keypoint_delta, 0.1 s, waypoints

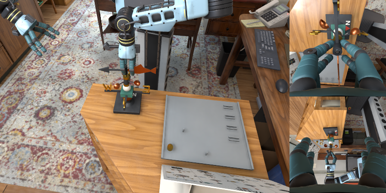R -420 516 763, 64 76 -9, 13 0 99, 112, tips 19 -66 131, 19 66 131, -19 66 131, -19 -66 131. L -63 572 652, 0 100 -2, 7 2 100, 10, tips 20 12 136, 19 -14 133, -19 -19 131, -19 17 130. Base. Camera 1584, 1 75 66, 100 -1 0

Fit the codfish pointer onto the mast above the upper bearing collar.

R501500500499500499501499499i500500500m500500500r500500500 L502513498501499492502499511t499490497i500512496m500500499r500500500 B500500500
